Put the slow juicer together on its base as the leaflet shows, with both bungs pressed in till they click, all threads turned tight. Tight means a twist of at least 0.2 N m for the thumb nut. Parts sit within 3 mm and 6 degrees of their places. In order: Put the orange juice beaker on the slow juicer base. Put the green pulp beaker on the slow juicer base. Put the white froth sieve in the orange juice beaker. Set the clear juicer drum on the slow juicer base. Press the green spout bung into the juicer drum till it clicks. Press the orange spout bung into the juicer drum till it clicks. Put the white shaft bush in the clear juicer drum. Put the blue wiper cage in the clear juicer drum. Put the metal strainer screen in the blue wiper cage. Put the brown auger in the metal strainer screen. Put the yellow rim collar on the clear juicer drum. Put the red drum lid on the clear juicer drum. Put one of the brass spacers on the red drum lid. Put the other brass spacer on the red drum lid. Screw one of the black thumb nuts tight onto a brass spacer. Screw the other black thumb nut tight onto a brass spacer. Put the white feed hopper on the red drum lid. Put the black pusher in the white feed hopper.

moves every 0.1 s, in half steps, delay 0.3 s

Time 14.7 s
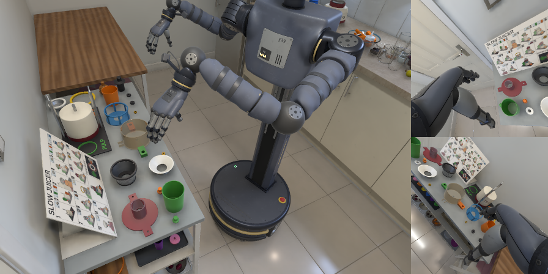C544 R449655573500600500431500428096t515488623i521606624m504606625r487607622l472604602e533641601 L474637404500600500569500572096t515512623i521394624m504394625r487393622l472396602e563617395

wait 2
Ri501500500r500489501l500498501
Ri502500500m501500500r500458494l502476507
Rm502500500r502436467l506446496
Rm502500500r503448447l507438468
Ri501500500r502475456l504461454
Rl502488462
hold
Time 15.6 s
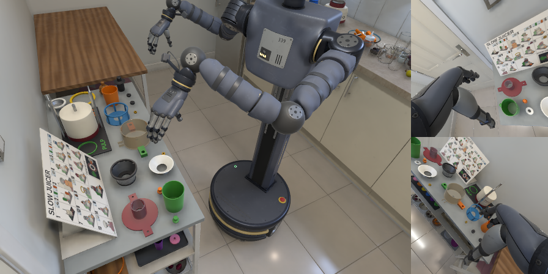C544 R449655573500600500431500428096t515488623i523605624m505606625r488551604l476564606e533641601 L474637404500600500569500572096t515512623i521394624m504394625r487393622l472396602e563617395

Rr500501495l501500494
Rr500500498l500500498
Rr500500498 Li501500500r500511501l500502501
Rr500500498 Li502500500m501500500r500542494l502524507
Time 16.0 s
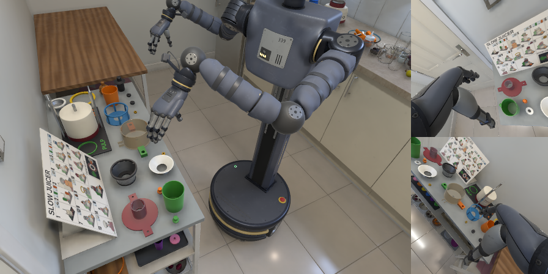C544 R449655573500600500431500428096t515488623i524605624m506606625r490539571l479539561e533641601 L474637404500600500569500572096t515512623i521394624m504394625r487393622l472396602e563617395

Rr500500498 Lm502500500r502564467l506554496
Li502500500r503552448l507562468
Rr500501499 Lr502525453l504539454
Lr501504475
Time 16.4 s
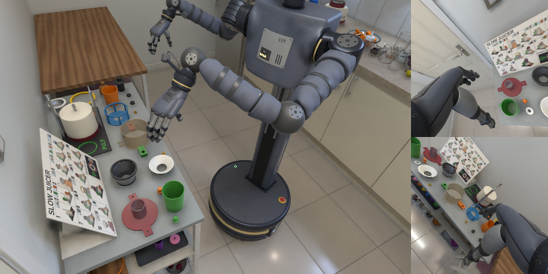C544 R449655573500600500431500428096t515488623i524605624m506606625r490540567l478539560e533641601 L474637404500600500569500572096t515512623i522395624m504394625r487421620l473410608e563617395

Ll500499483
Lr500499497
Ll501500497
R500504494499500498500
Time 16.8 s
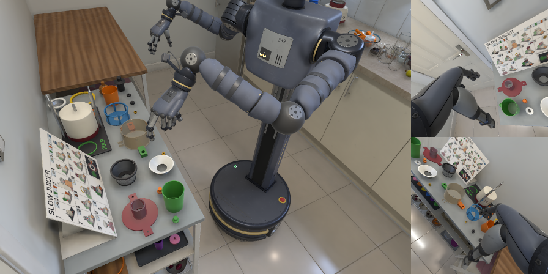C544 R449655573500600500431500428096t515488623i524605624m506606625r490540566l478539560e533641601 L474637404500600500569500572096t515512623i524395624m506394625r490460568l478461564e563617395

R498508486498502496500
R495512476497504493500
R493518466496504491500e480510493
R491524458495504487500e476514488
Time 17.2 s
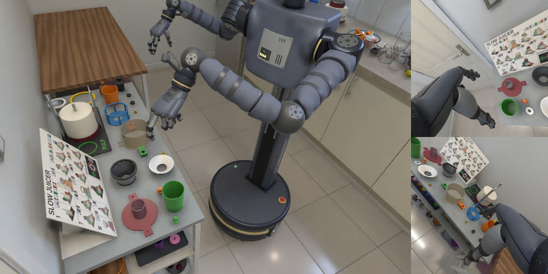C544 R449655572501600500431500428096t515488623i524605624m506606625r490540566l478539560e533641601 L474637404500600500569500572096t515512623i524395624m506394625r490460566l479461560e563617395

R492526449496506484500e471512488
R491528441498508484500e468512490
R492530434497508482500e464514487
R494532427496510480500e461512484
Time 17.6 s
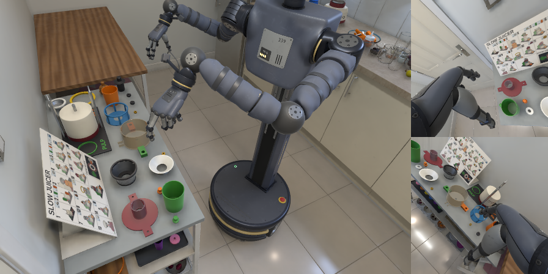C544 R448660564509599496429504430096t515488623i524605624m506606625r490540566l478539560e528643599 L474637404500600500569500572096t515512623i524395624m506394625r490460566l479461560e563617395

R496532422498510479500e458510483
R498532416501512480500e453510480
R499530414502514480500e452510479
R504530414505514481500e449506476
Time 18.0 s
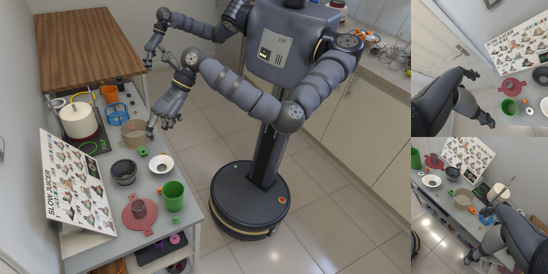C544 R447667549524597493425514435096t515488623i524605624m506606625r490540566l478539560e519646596 L474637404500600500569500572096t515512623i524395624m506394625r490460566l479461560e563617395

R506530415508516484500e449502476
R509530416511518485500
R508528421512520487500
R511526426513522490500
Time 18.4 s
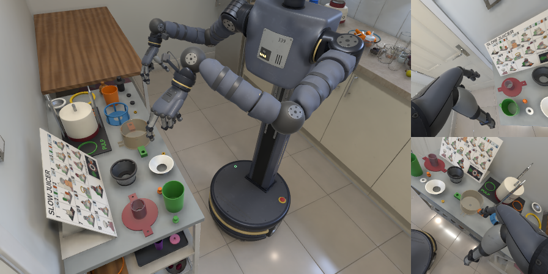C544 R448673530538592494422528444096t515488623i524605624m506606625r490540566l478539560e508647591 L474637404500600500569500572096t515512623i524395624m506394625r490460566l479461560e563617395

R512526435515524494500e449490476
R513526443516524498500e450482479
R512526452518526501500e452480479
R509526459517528504500e455478480
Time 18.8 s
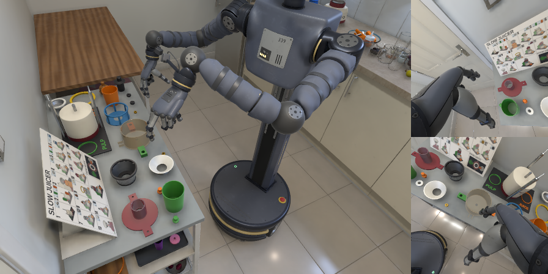C544 R450680513545589497418540460096t515488623i524605624m506606625r490540566l478539560e496646585 L474637404500600500569500572096t515512623i524395624m506394625r490460566l479461560e563617395

R507526469516528507500e458476483
R504524479515528511500e461474484
R501522487514528514500e464474487
R498522494511528517500e468470490
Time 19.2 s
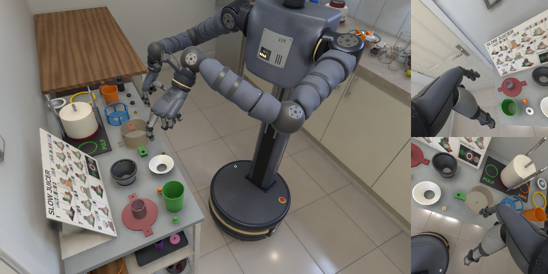C544 R452685503544590500411543482096t515488623i524605624m506606625r490540566l478539560e486641581 L474637404500600500569500572096t515512623i524395624m506394625r490460566l479461560e563617395

R494520502509526518500e471468493
R493516509509526518500e474468494
R490514513508526518500e476470495
R490512517506524519500e480472498
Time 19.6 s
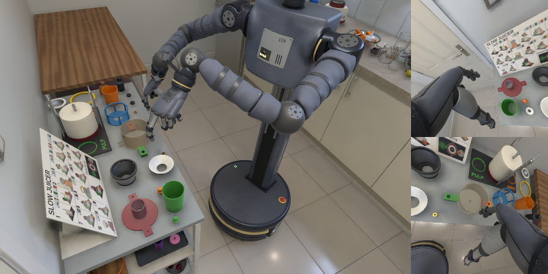C544 R452691501533594501406533506096t515488623i524605624m506606625r490540566l478539560e478634578 L474637404500600500569500572096t515512623i524395624m506394625r490460566l479461560e563617395

R489510520504522520500e482472499
R489508522503520518500e487474499
R489506522502518516500e489476500
R489506522502516514500e492482501
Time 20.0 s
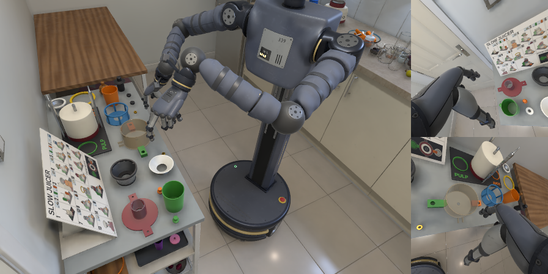C544 R449694504520598501405519525096t515488623i524605624m506606625r490540566l478539560e474628577 L474637404500600500569500572096t515512623i524395624m506394625r490460566l479461560e563617395

R491504519501512513500e492482501
R492502516501510513500e494486502
R493500514500510511500e496490502
R496500512499508507500e496488502
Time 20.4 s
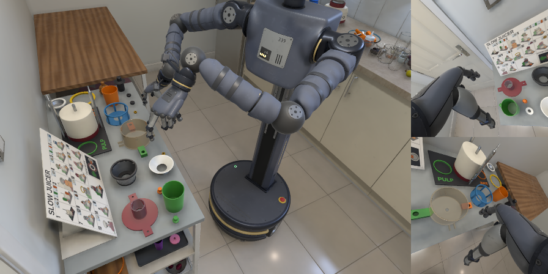C544 R446696509508600501408507537096t515488623i524605624m506606625r490540566l478539560e472624577 L474637404500600500569500572096t515512623i524395624m506394625r490460566l479461560e563617395

R497500508500504504500
hold
hold
R500500500
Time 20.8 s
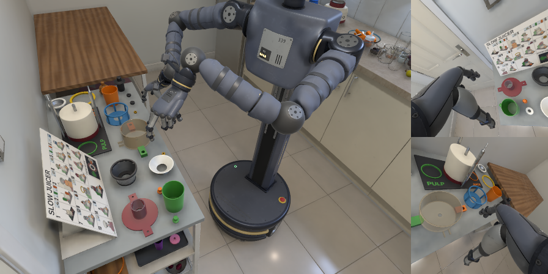C544 R444696512500600500410500543096t515488623i524605624m506606625r490540566l478539560e471621577 L474637404500600500569500572096t515512623i524395624m506394625r490460566l479461560e563617395

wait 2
R500516500 L518504492
R500534500 L540510481
R503550501 L562516468500498500500e558508457
R504558498 L578522459500496500500e576502447
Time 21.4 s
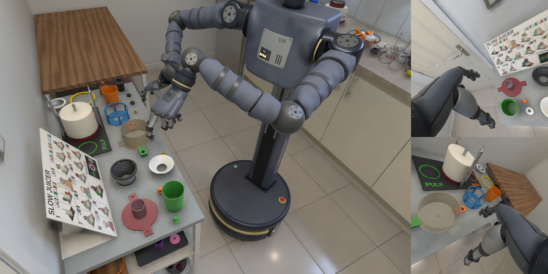C544 R444696512500600500410500543096t515488623i524605624m506606625r490540566l478539560e471622577 L474637404500600500569500572096t515512623i524395624m506394625r490460566l479461560e564618394

R502550499 L589526454500494500500e584514452
R502534499 L594526455502492499500e591520458
R501518502 L594526455502490499500
L592526456499490498500
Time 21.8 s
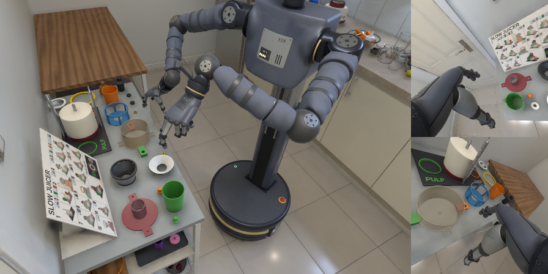C544 R444707512500600500410500543096t515488623i524605624m506606625r490540566l478539560e473628575 L489641397500600500568501574096t515512623i524395624m506394625r490460566l479461560e579620384

L594526455499490498500
L593526453500488500500
L593526453502488499500
L593526453501488497500
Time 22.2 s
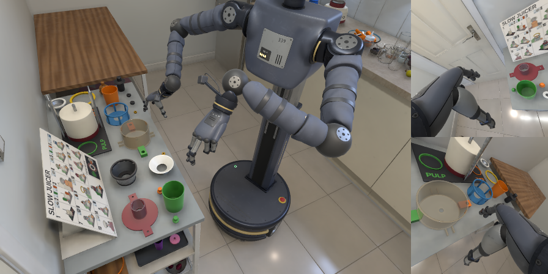C544 R444711512500600500410500543096t515488623i524605624m506606625r490540566l478539560e473630575 L510647387500600500562500578096t515512623i524395624m506394625r490460566l479461560e600625378

L592526456499488498500e602490497
L592526456500488500500e606488504
L593526453500488500500e605492513
L593526453500488500500
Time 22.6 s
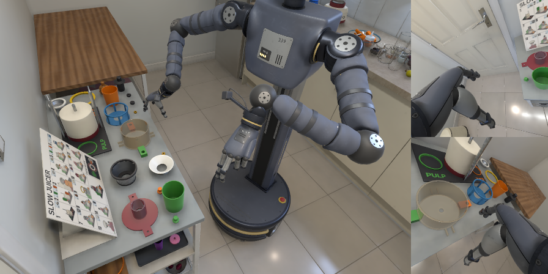C544 R444711512500600500410500543096t515488623i524605624m506606625r490540566l478539560e473630575 L530653377500600500555500584096t515512623i524395624m506394625r490460566l479461560e623625377

L594526455500490500500
L592526456500492500500
R500500500 L586524458500494500500
L579522461
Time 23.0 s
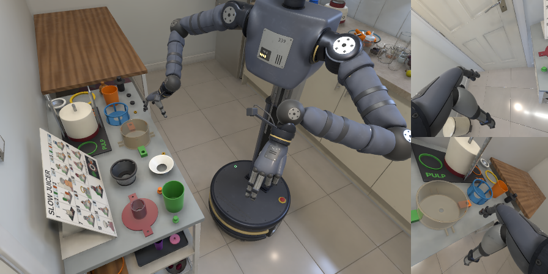C544 R444711512500600500410500543096t515488623i524605624m506606625r490540566l478539560e473630575 L551659367499600500547500588096t515512623i524395624m506394625r490460566l479461560e646621381

L563518470
L541510479
L520504490
L506502498499498498500
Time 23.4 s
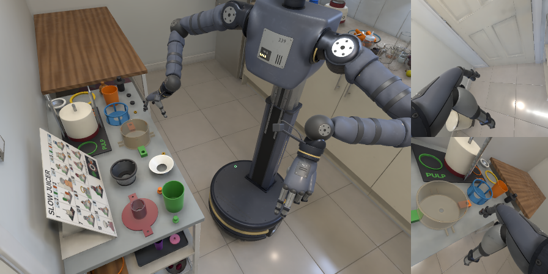C544 R444711512500600500410500543096t515488623i524605624m506606625r490540566l478539560e473630575 L569664358499600500544500590096t515512623i524395624m506394625r490460566l479461560e663611387

hold
hold
hold
B500500496
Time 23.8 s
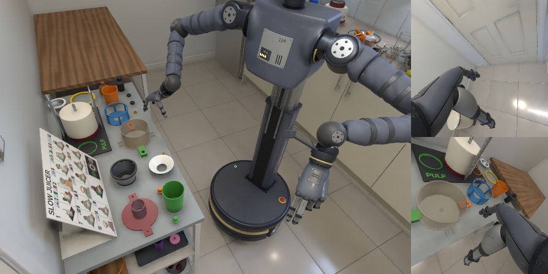C544 R444711512500600500410500543096t515488623i524605624m506606625r490540566l478539560e473630575 L573665356500600500543500590096t515512623i524395624m506394625r490460566l479461560e665609388

B500500489
B500500479
B500500471
R499500503 L498500501 B500500464
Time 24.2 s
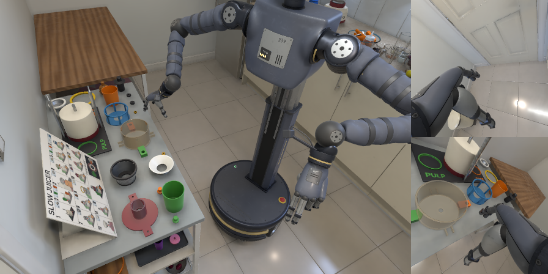C544 R444711514500600500410500545096t515488623i524605624m506606625r490540566l478539560e474630576 L571665356500600500545500590096t515512623i524395624m506394625r490460566l479461560e663609387

L498500501 B500500457
R501500502 L498500501 B500500450
B500500443
R501500502498502501500 L498498501 B500500438
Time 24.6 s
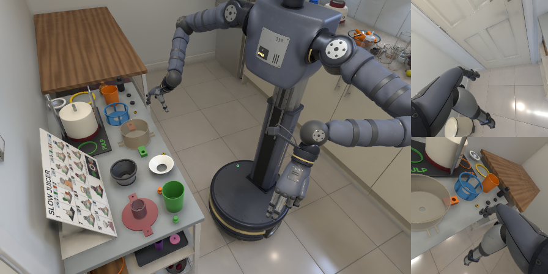C544 R446711529500600500416500554096t515488623i524605624m506606625r490540566l478539560e482629588 L555665359500600500554500584096t515512623i524395624m506394625r490460566l479461560e650609380

L498498501500502500500 B500500433
R501500502500500500500 B500500429
B500500425
B500500421
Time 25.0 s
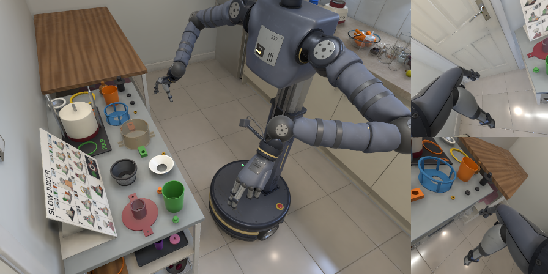C544 R453711556500600499428500569096t515488623i524605624m506606625r490540566l478539560e499629606 L528665368500600500569500572096t515512623i524395624m506394625r490460566l479461560e625609370

B500500419
B500500418
B500500418
B500500418
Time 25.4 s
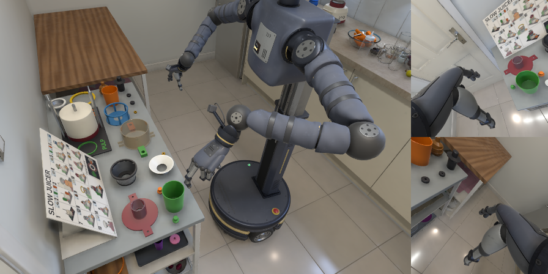C544 R469711586500600500446500584096t515488623i524605624m506606625r490540566l478539560e526629625 L497665386500600500584500554096t515512623i524395624m506394625r490460566l479461560e592609365

B500500419
B500500421
B500500425
B500500428
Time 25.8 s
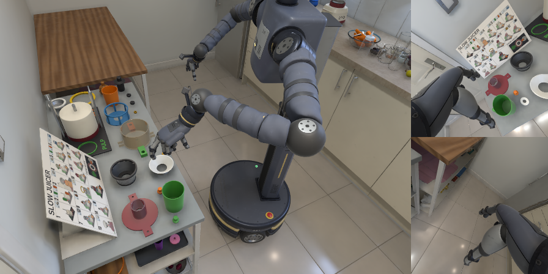C544 R492711613500600500468500595096t515488623i524605624m506606625r490540566l478539560e557629636 L470665412500600500595500531096t515512623i524395624m506394625r490460566l479461560e557609369

B500500433
B500500438
B500500444
B500500449
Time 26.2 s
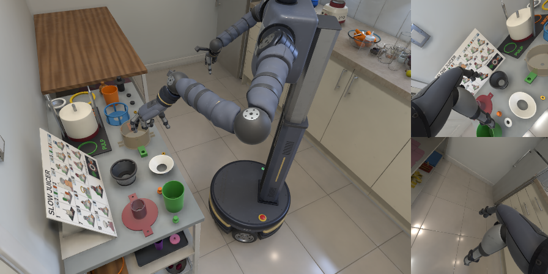C544 R519711632500600500490500600096t515488623i524605624m506606625r490540566l478539560e587629640 L453665440500600500600500510096t515512623i524395624m506394625r490460566l479461560e528609379

B500500456
L501500497 B500500464
R497500499 B500500472
B500500480
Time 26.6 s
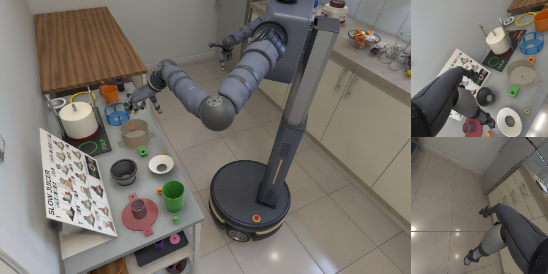C544 R539711641500600500506500600096t515488623i524605624m506606625r490540566l478539560e608629639 L444665462500600500600500494096t515512623i524395624m506394625r490460566l479461560e508609390

B500500488
L501500497500498500500 B501500495
B506500499
R497500499 B516500499
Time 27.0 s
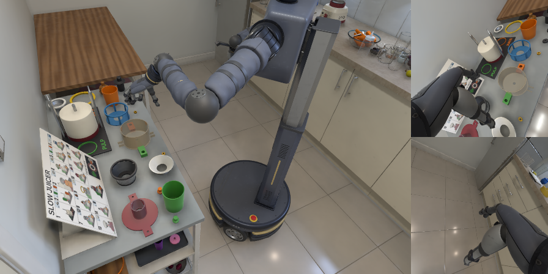C544 R548711644500600500513500599096t515488623i524605624m506606625r490540566l478539560e616630637 L442665472500600500599500487096t515512623i524395624m506394625r490460566l479461560e501609395

B527500497
B538500495
B547500494
R497502503 B554500494
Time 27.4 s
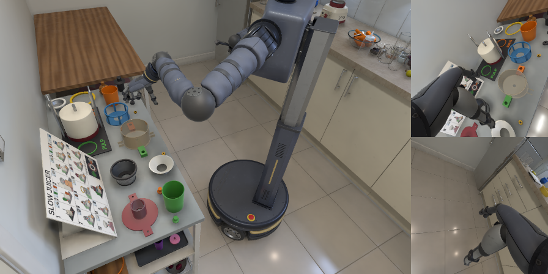C544 R544710646499600500513500599096t515488623i524605624m506606625r490540566l478539560e611630639 L437664474499600500599501488096t515512623i524395624m506394625r490460566l479461560e495609398

B559500493
B563499492
B566499491
B566499493
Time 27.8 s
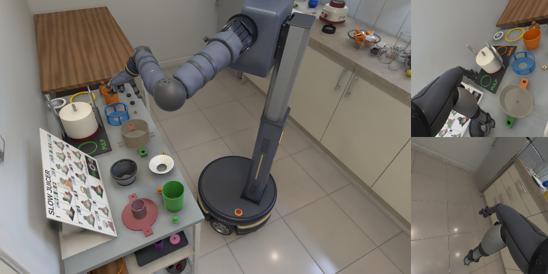C544 R525711657500600500515500599096t515488623i524605624m506606625r490540566l478539560e593630649 L415665488500600500599500486096t515512623i524395624m506394625r490460566l479461560e472609410

B564500494
L500500500 B561500494
B556500493
B549500493
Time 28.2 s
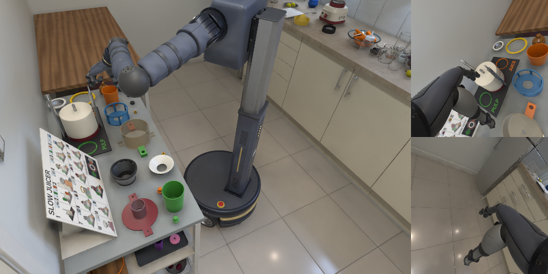C544 R502711672500600500517500598096t515488623i524605624m506606625r490540566l478539560e571630661 L388665505500600500599500483096t515512623i524395624m506394625r490460566l479461560e444609425

B541500495
B531500496
B521500497
B510500499
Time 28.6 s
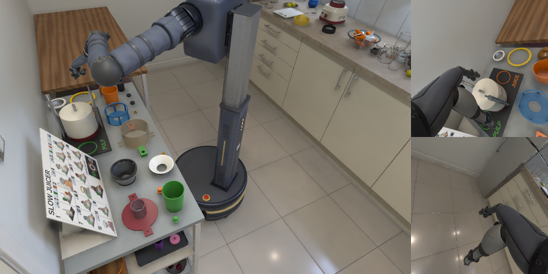C544 R485711683500600500519500598096t515488623i524605624m506606625r490540566l478539560e553630671 L368665518500600500598500482096t515512623i524395624m506394625r490460566l479461560e423609437

B502500503
B499500510
B499500519
B500500527
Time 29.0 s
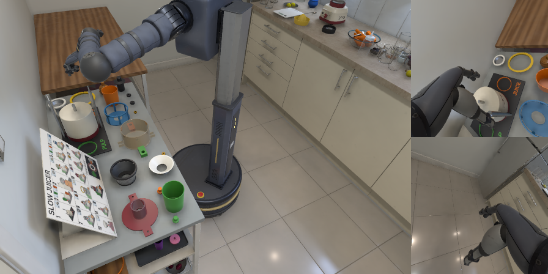C544 R481711685500600500519500598096t515488623i524605624m506606625r490540566l478539560e549630673 L363665521500600500598500481096t515512623i524395624m506394625r490460566l479461560e417609441

R496500500 L497502497 B500500535
R496500500 B500500543
B500500550
B500500556
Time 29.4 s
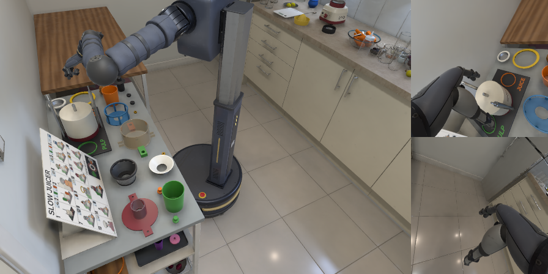C544 R471711683500600500512500599096t515488623i524605624m506606625r490540566l478539560e539630676 L366665509500600500599500489096t515512623i524395624m506394625r490460566l479461560e426609433

R499500498500498500500 B500500562
B500500567
L499500498 B500500571
L501500497 B500500575
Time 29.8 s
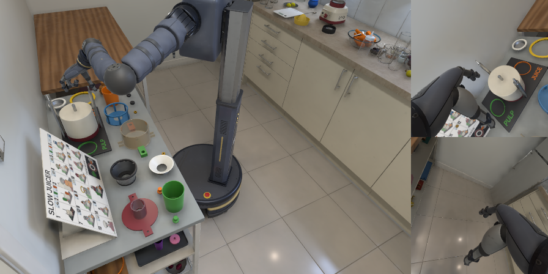C544 R448711673500600500495500600096t515488623i524605624m506606625r490540566l478539560e517630678 L374665485500600500600500506096t515512623i524395624m506394625r490460566l479461560e446609420

B500500579
B500500581
B500500581
B500500581
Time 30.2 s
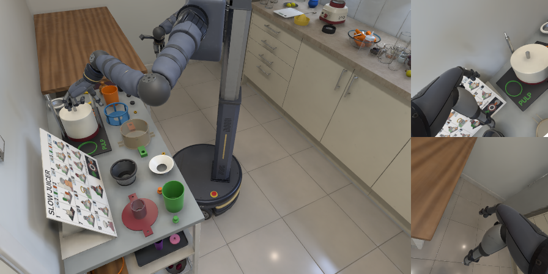C544 R420711655500600500472500596096t515488623i524605624m506606625r490540566l478539560e486630676 L391665455500600500596500528096t515512623i524395624m506394625r490460566l479461560e476609409

B500500581
B500500580
B500500577
B500500574
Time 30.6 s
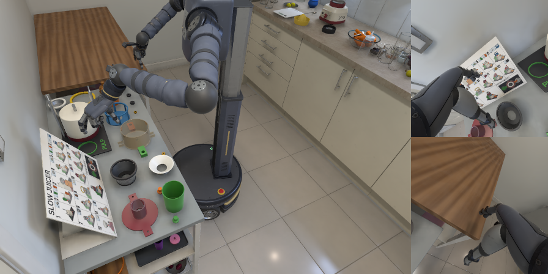C544 R395711629500600500449500586096t515488623i524605624m506606625r490540566l478539560e454630666 L416665428500600500586500551096t515512623i524395624m506394625r490460566l479461560e510608404

B500500569
B500500564
B500500559
B500500553
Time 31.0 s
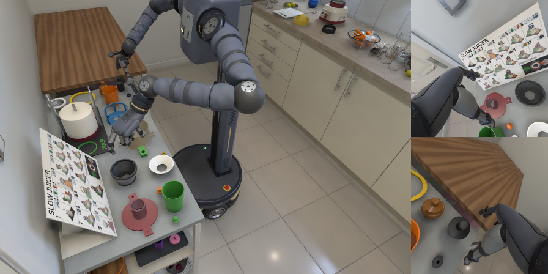C544 R379711601500600500431500572096t515488623i524605624m506606625r490540566l478539560e428630650 L445665410500600500572500569096t515512623i524395624m506394625r490460566l479461560e542608407

L498500501 B500500545
B500500537
R499500503 B500500530
B500500522
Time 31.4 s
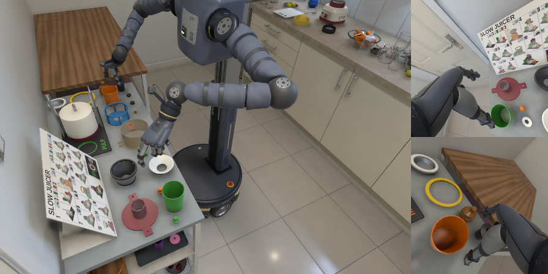C544 R372711579500600500420500560096t515488623i524605624m506606625r490540566l478539560e412630635 L468665401500600500560500580096t515512623i524395624m506394625r490460566l479461560e564609414

R501500502 B500500514
R502500504500502500500 L496500502
hold
hold
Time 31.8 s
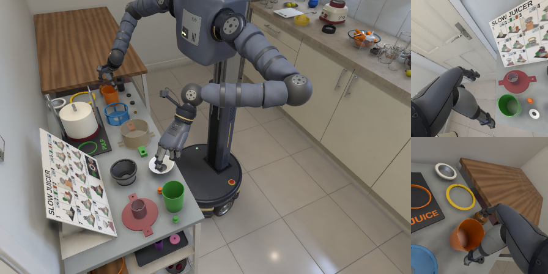C544 R370711569500600500416500554096t515488623i524605624m506606625r490540566l478539560e406630627 L478665398500600500554500584096t515512623i524395624m506394625r490460566l479461560e573609418

hold
hold
hold
R500522506
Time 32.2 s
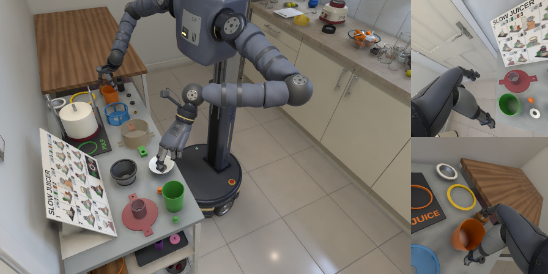C544 R370711569500600500416500555096t515488623i524605624m506606625r490540566l478539560e406630627 L478665398500600500554500584096t515512623i524395624m506394625r490460566l479461560e573609418

R498542512
R499546509
R499538503
R500522500
hold
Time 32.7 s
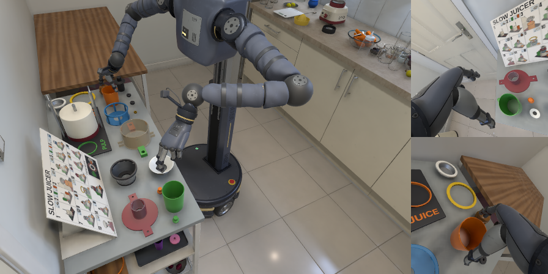C544 R370717570500600500416500555096t515488623i524605624m506606625r490540566l478539560e407633627 L478665398500600500554500584096t515512623i524395624m506394625r490460566l479461560e573609418

R502500499
hold
Rt500504501i500493501m500496500
Ri500492501m500495500
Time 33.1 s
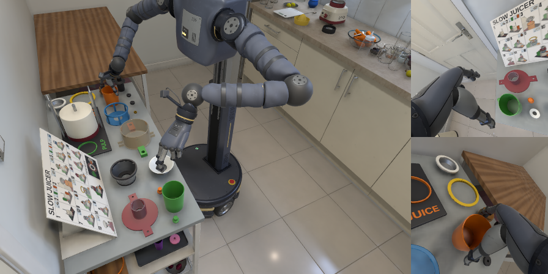C544 R370721570500600500416500555096t515488623i524605624m506606625r490540566l478539560e408634626 L478665398500600500554500584096t515512623i524395624m506394625r490460566l479461560e573609418

Rt500504501i500493501m500495500
R500500500t500507501i500495500m500495500
Ri500495500m500495500
Rt500505500m500495500
Rt500499500i500501500m500495500
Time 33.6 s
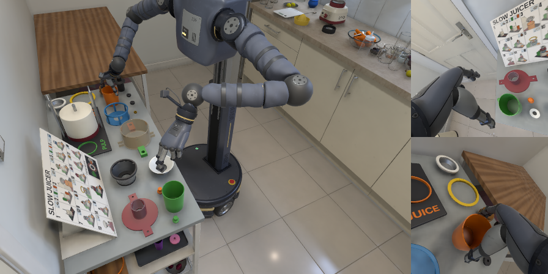C544 R370721570500600500416500555093t515492624i524597626m506601625r490540566l478539560e408634626 L478665398500600500554500584096t515512623i524395624m506394625r490460566l479461560e573609418

Rm500495500
Rm500495500
Rt500501500i500499500m501500500
Rt500510502i500495501m500497500r500500499l501500499
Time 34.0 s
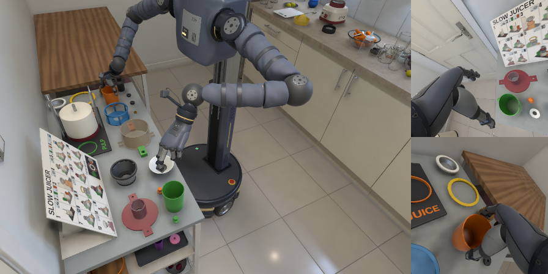C544 R370721571500600500416500555086t515494624i524596625m506594625r490540566l478539560e408634626 L478665398500600500554500584096t515512623i524395624m506394625r490460566l479461560e573609418

Rt500519502i500491501m500493500r500500497l501500497
R500498500t500524501i499489501m500489499
R500486500t501521501i499489501m500488499r500500497l501500497
R497472499i499488501m500487499r500500497l501500497
R488462492500492500500
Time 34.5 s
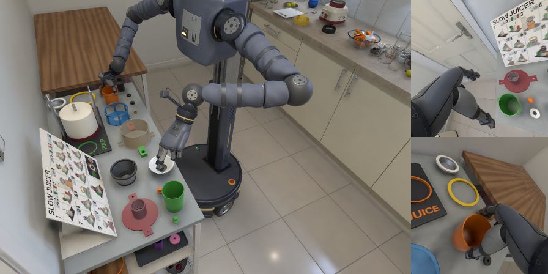C544 R370721570500600500416500555080t515499625i524594626m506594625r490540564l479539557e408634626 L478665398500600500554500584096t515512623i524395624m506394625r490460566l479461560e573609418

R478454483500484500500r500500497l500500498
R466450471500474500500t500519501r500501497l500500498
R457452464500468500500
R452458462500466500500r500501497l500501498
